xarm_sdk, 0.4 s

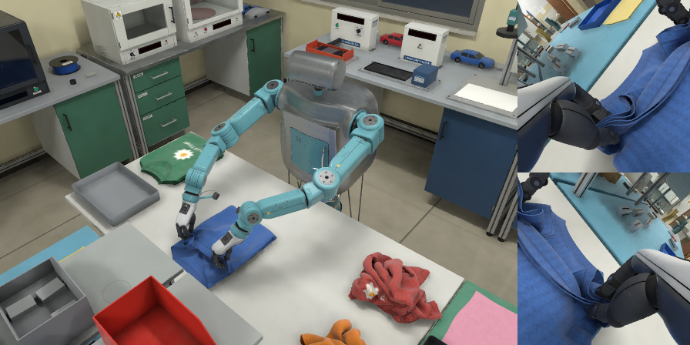R 734 -108 51, 6 1 -100, 97 25 6, 0, tips 15 35 125, 21 49 125, 8 51 127. L 736 90 51, 5 -1 -100, -96 28 -6, 0, tips 16 -37 126, 23 -51 126, 6 -51 127. Base. Camera 1348 913 1204, -56 -57 -60, -69 72 -4
right.set_servo_cartesian([734.4, -108.2, 50.5, 176.7, 0.0, 104.5])
right.set_gripper_position(0)
right.move_thumb(15.1, 34.9, 125.1)
right.move_index(21.2, 48.8, 125.2)
right.move_middle(7.6, 50.6, 126.8)
left.set_servo_cartesian([735.6, 90.4, 50.8, -176.8, 0.0, -106.0])
left.set_gripper_position(0)
left.move_thumb(16.0, -37.3, 125.9)
left.move_index(23.4, -51.2, 125.7)
left.move_middle(6.0, -51.4, 126.6)
base.move(0.0, 0.0, 0.0)

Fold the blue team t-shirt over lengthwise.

right.set_servo_cartesian([734.4, -108.3, 50.5, 176.8, 0.0, 104.5])
right.move_thumb(18.2, 64.9, 112.1)
right.move_index(18.7, 29.6, 115.6)
right.move_middle(5.1, 38.5, 120.4)
left.set_servo_cartesian([735.5, 90.3, 50.7, -176.8, 0.0, -106.0])
left.set_gripper_position(3)
left.move_thumb(18.4, -70.3, 111.2)
left.move_index(18.8, -33.4, 117.0)
left.move_middle(5.2, -40.1, 120.5)
base.move(9.7, 0.0, 0.0)
